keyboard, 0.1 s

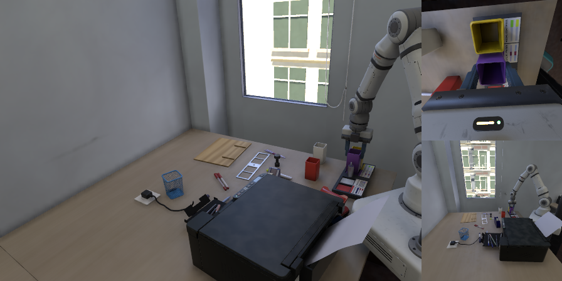R 558 678 1180, 0 100 0, 81 0 -58, 50. Base. Camera 785, -4 43 90, 100 9 0

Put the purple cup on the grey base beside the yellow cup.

> f2 x4
